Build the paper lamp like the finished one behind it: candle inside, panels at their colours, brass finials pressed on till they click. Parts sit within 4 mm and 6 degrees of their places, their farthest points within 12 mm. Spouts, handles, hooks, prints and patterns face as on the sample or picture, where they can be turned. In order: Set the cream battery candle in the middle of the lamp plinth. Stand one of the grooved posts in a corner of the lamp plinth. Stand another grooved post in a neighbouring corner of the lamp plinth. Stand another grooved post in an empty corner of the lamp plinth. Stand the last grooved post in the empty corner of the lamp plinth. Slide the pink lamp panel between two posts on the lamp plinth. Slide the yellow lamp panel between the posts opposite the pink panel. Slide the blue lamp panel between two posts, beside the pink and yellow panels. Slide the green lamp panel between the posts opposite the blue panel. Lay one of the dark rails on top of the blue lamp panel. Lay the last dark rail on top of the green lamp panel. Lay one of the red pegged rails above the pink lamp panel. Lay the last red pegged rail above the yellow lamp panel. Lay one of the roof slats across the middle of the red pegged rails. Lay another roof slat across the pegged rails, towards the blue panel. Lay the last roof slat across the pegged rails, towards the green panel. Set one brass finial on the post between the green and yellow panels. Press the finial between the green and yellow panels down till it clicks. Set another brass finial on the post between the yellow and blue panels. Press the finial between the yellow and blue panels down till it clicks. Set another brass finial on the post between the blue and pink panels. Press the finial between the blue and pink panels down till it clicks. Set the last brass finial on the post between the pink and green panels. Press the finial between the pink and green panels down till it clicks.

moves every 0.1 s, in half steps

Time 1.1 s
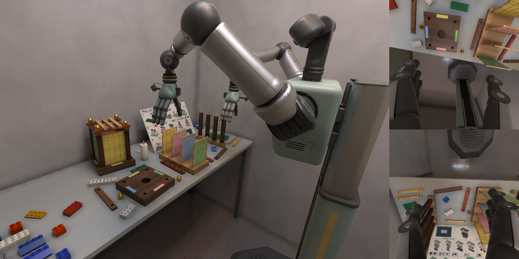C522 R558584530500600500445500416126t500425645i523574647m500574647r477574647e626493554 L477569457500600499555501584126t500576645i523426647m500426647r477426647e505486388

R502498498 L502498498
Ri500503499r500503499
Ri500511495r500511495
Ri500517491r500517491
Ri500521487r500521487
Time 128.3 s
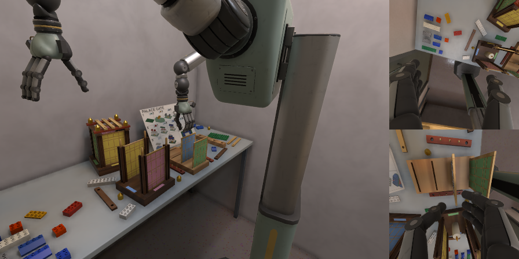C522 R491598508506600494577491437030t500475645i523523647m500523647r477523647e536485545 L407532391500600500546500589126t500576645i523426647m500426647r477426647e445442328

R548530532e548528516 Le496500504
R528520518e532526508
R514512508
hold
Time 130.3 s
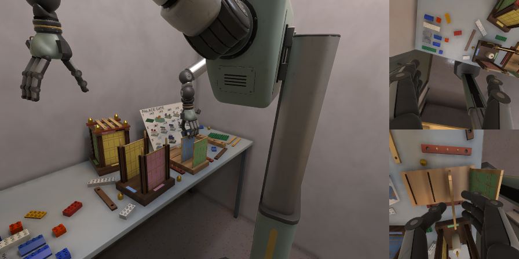C522 R497609511507600494576491436028t500476645i523521647m500522647r477521647e543494547 L407532391500600500546500589126t500576645i523426647m500426647r477426647e445443328

R502516498t500505500i500494500m500495500r500494500
Rt500502500i500498499m500498500r500499499
Rt500504499i500497499m500498500r500497499
Rt500501500
Rt500504500i500495500m500495500r500495500
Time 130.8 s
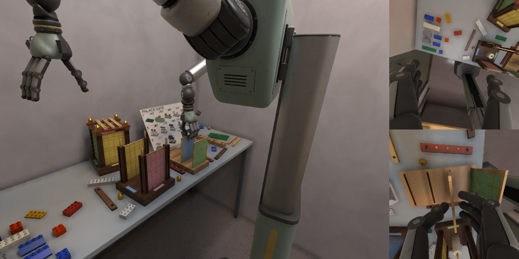C522 R497610511506600494576491436019t500481645i523516646m500518647r477516646e543495547 L407532391500600500546500589126t500576645i523426647m500426647r477426647e445443328

Rt500504500m500495500
Rt500505500i500496500m500495500r500496500
Rt500505500i500495500m500495500r500495500
Rt500504500i500495500m500495500
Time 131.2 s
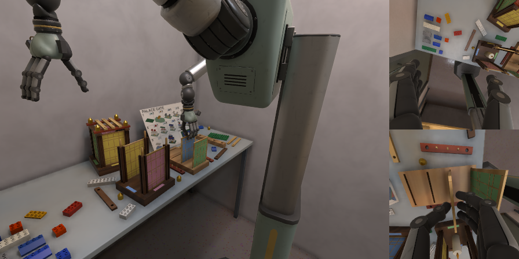C522 R497610511506600494576492436009t500485645i523512646m500512647r477511646e543495547 L407532391500600500546500589126t500576645i523426647m500426647r477426647e445443328

Rt500504500i500495500m500495500r500495500
Rt500505500i500495500m500495500r500495500
Rt500502500i500495500m500495500r500495500
Rt500504498i500498499m500498499r500499499
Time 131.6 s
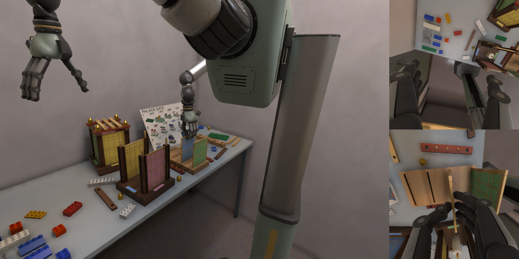C522 R497610511506600494576492436002t500487645i523507647m500507647r477507647e543495547 L407532391500600500546500589126t500576645i523426647m500426647r477426647e445443328

Rt500509496i500497498m500497498r500497498
Rt500513494i500495497m500496497r500495497
R502498500
R502490500i500493497m500494497r500493497
R502480498t500512495m500494498
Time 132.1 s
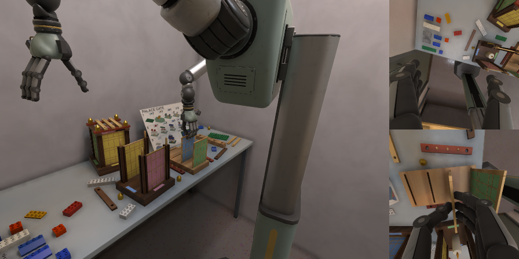C522 R497609512506600494576491436000t500489644i523507646m500507646r477507646e543495547 L407532391500600500546500589126t500576645i523426647m500426647r477426647e445443328

R502470498
R502464500
R502466500
R502474500
